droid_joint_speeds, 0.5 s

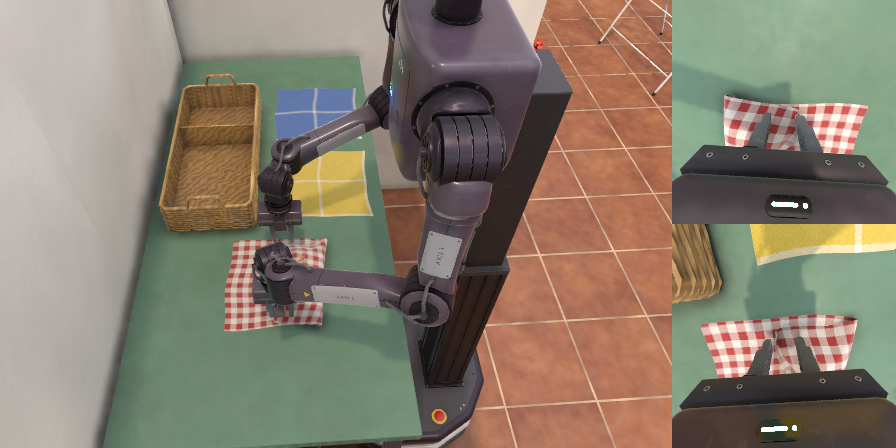R joints 1 10 -23 84 -46 -77 -22, 382 -106 50, 0 0 -100, -100 0 0, 34. L joints 0 11 -20 84 -49 -76 -22, 383 124 50, 0 0 -100, 100 0 0, 36. Torso joints 939. Base. Camera 284 781 1149, -3 -64 -76, -100 5 0

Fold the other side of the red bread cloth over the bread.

[0.01, 0.00, 0.00, -0.01, 0.00, 0.00, 0.00, 0.67, 0.01, 0.00, 0.00, -0.01, 0.00, 0.00, 0.00, 0.67, 0.000, 0.000, 0.000, 0.000]
